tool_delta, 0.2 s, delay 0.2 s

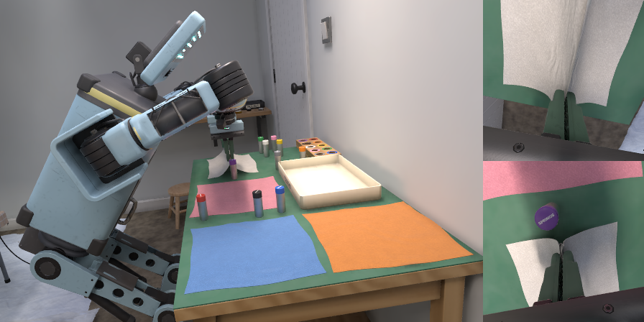R -74 317 1168, 0 100 1, -99 0 -11, 2. L -101 316 1374, 0 100 -1, -99 0 -10, 2. Base. Camera 1178, -3 27 96, 99 11 0

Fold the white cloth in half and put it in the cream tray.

R499497457501501499499 L500496457500499500499
